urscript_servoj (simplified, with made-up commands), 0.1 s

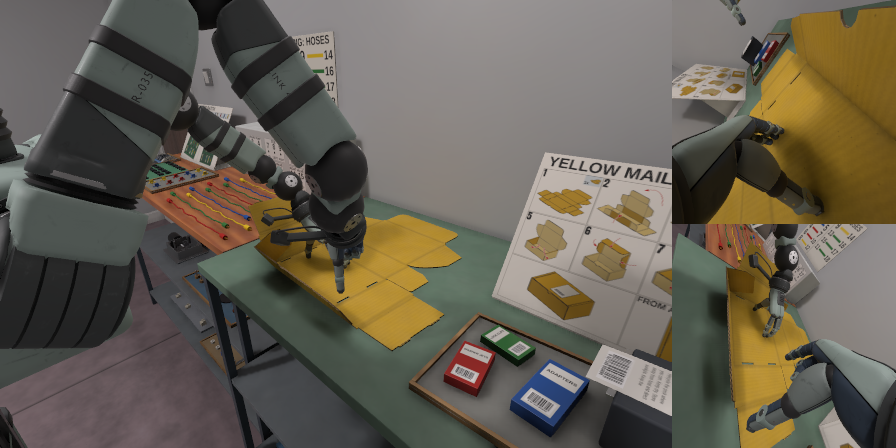R joints 147 -7 -21 131 -49 11 -46, 440 -150 978, 8 8 -99, 76 64 11, 59, tips 13 -9 104, 13 88 104, 5 37 62, -9 34 56. L joints 111 9 18 78 -21 -25 -74, 556 57 862, 5 -3 -100, -17 98 -4, 81, tips 13 15 101, 17 -89 104, 3 -91 105, -10 -90 102. Torso joints 725. Base. Camera 79 -575 1317, 58 70 -41, 75 -66 -6
right: servoj([2.5716, -0.1181, -0.3651, 2.2829, -0.8638, 0.1844, -0.8079])
right: rq_move(68)
right: set_thumb([0.013, -0.009, 0.104])
right: set_index([0.013, 0.088, 0.104])
right: set_middle([0.005, 0.037, 0.062])
right: set_ring([-0.009, 0.034, 0.056])
left: servoj([1.9302, 0.1644, 0.3071, 1.3536, -0.3681, -0.4404, -1.2900])
left: rq_move(0)
left: set_thumb([0.013, 0.015, 0.101])
left: set_index([0.017, -0.089, 0.104])
left: set_middle([0.003, -0.091, 0.105])
left: set_ring([-0.010, -0.090, 0.102])
set_torso([0.725])
set_base([0.000, 0.000, 0.0000])

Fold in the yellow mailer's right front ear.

right: servoj([2.4935, -0.1683, -0.2885, 2.4082, -0.8137, 0.5050, -0.7367])
right: rq_move(114)
right: set_thumb([0.013, 0.002, 0.100])
right: set_index([0.013, 0.077, 0.099])
right: set_middle([0.006, 0.037, 0.062])
left: servoj([1.8786, 0.1668, 0.3078, 1.3217, -0.3760, -0.4465, -1.3003])
left: rq_move(14)
left: set_thumb([0.011, 0.004, 0.104])
left: set_middle([0.004, -0.082, 0.108])
left: set_ring([-0.010, -0.091, 0.102])
set_torso([0.724])
set_base([0.000, 0.000, 0.0002])
